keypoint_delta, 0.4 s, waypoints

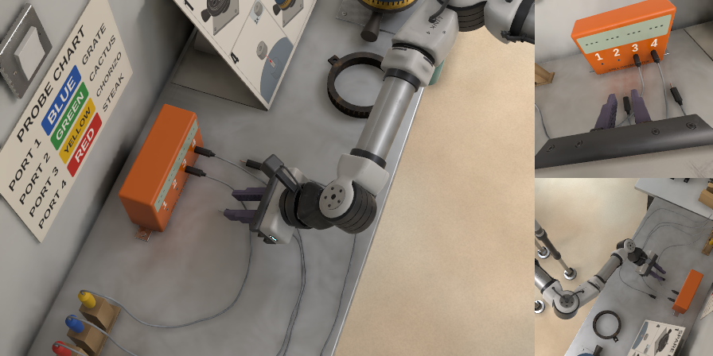R -104 1146 532, -76 58 29, 35 -1 94, 26. Camera 1196, -4 89 45, 100 5 0

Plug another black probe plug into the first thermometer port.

R495532502502500503498500493
